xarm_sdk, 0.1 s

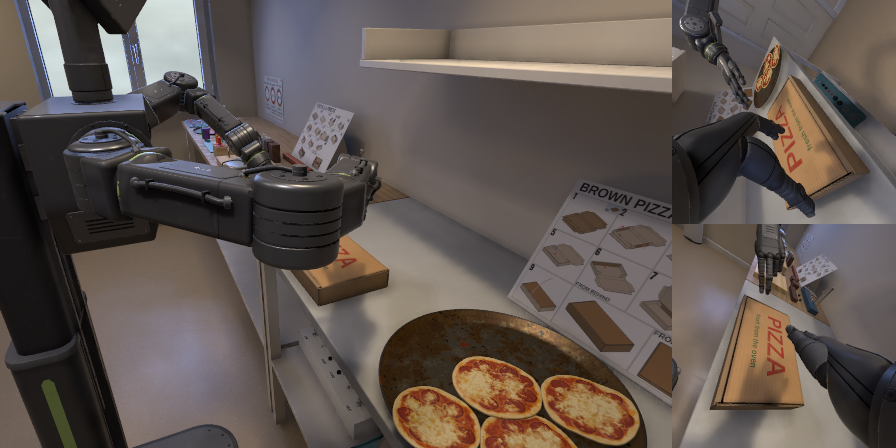R 463 -134 1002, -6 3 -100, 44 90 0, 24, tips 47 87 62, 23 120 82, 3 128 85, -15 119 85, -34 104 70. L 420 139 993, 37 7 -93, -20 98 0, 81, tips 13 11 103, 20 -89 104, 5 -90 105, -8 -34 55, -18 -32 50. Base. Camera 130 -833 1380, 38 83 -40, 91 -42 0
right.set_servo_cartesian([462.9, -133.9, 1002.5, 179.9, -4.2, 153.7])
right.set_gripper_position(258)
right.move_thumb(46.6, 87.3, 62.4)
right.move_index(23.0, 120.3, 81.5)
right.move_middle(3.5, 128.4, 85.4)
right.move_ring(-14.6, 119.2, 85.2)
right.move_little(-33.5, 104.4, 70.4)
left.set_servo_cartesian([419.7, 139.2, 993.4, -179.9, 22.1, -168.3])
left.set_gripper_position(850)
left.move_thumb(12.8, 10.8, 103.0)
left.move_index(20.2, -89.3, 104.2)
left.move_middle(5.0, -89.5, 105.4)
left.move_ring(-8.0, -34.2, 55.3)
left.move_little(-18.0, -32.5, 49.7)
base.move(0.0, 0.0, 0.0)

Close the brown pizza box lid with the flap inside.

finish()
